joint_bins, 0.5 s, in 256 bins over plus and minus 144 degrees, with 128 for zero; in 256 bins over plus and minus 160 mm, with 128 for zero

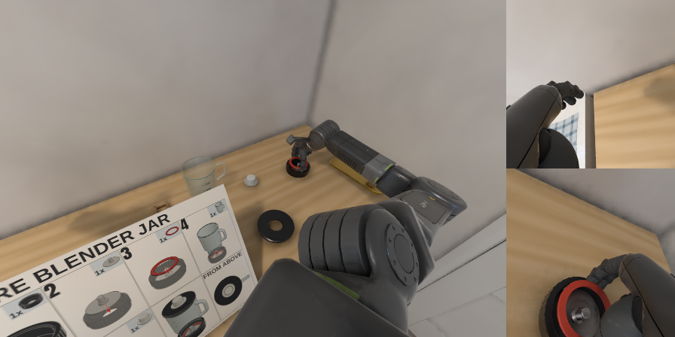R joints 131 122 -123 98 54 -62 30, 261 -690 48, 1 2 -100, 70 -71 0, 72, tips 15 5 125, 23 91 126, 6 91 125, -10 43 56, -22 42 51. L joints 97 29 -79 91 63 -86 60, 562 98 251, 0 0 -100, -100 -1 0, 96, tips 15 28 114, 21 -122 115, 4 -122 116, -13 -122 112, -29 -118 91. Torso joints 354. Base. Head -54 41. Camera 44 -71 555, 45 -61 -66, -80 -59 1

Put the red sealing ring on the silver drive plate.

128 128 128 128 128 128 128 209 128 117 128 129 135 128 128 136 128 128 128 128 128 128 128 128 128 128 128 128 128 128 255 128 128 128 128 128 128 128 128 128 128 128 128 128 128 128 128 128 128 128 128 128
